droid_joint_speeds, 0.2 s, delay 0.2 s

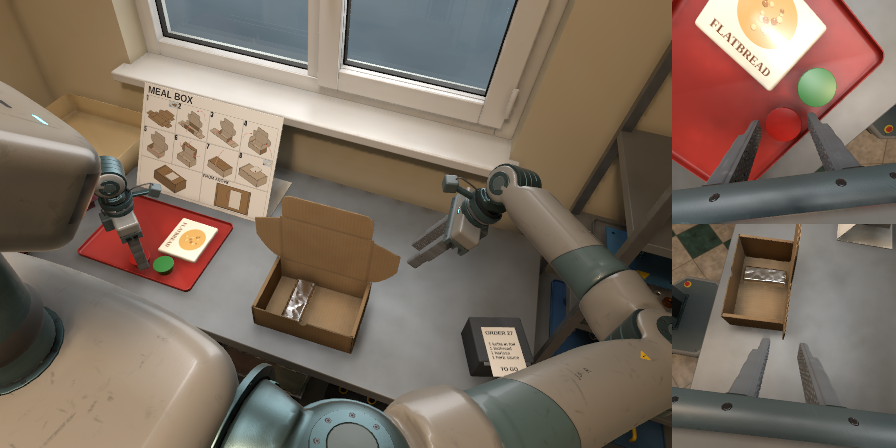R joints 70 49 -77 88 102 -72 -58, 637 -230 220, -4 48 -87, 100 4 -3, 40. L joints 70 61 -107 99 73 -58 6, 514 428 37, -1 0 -100, -61 -79 0, 65. Torso joints 857. Base. Camera -12 -248 968, 65 20 -73, 35 -94 5

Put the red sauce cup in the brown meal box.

[0.00, 0.00, 0.00, 0.00, 0.00, 0.00, 0.00, 0.69, -0.01, 0.00, 0.00, -0.01, 0.00, 0.00, 0.00, 0.49, 0.000, 0.000, 0.000, 0.00]
